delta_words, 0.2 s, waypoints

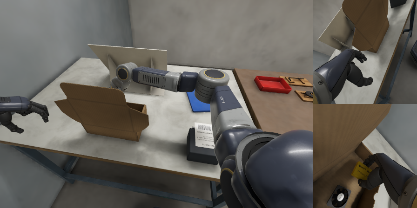R -219 489 428, 1 100 0, -100 0 -6, 47, tips 15 16 124, 24 78 125, 6 78 125, -10 43 56, -22 42 51. L -444 399 295, 1 100 0, -73 0 -69, 61, tips 15 -9 124, 24 -84 125, 6 -84 125, -10 -40 66, -21 -39 59. Base. Head -26 45. Camera 1332, 0 71 70, 100 0 0

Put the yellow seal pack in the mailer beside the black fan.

R left 1 down 45 near 1 tipleft 1 close 14t501514498i499492499m500494499r500500500l500500500 L right 0 cw 1t500500500i500500499m500500500r500500500l500500499 B500499501
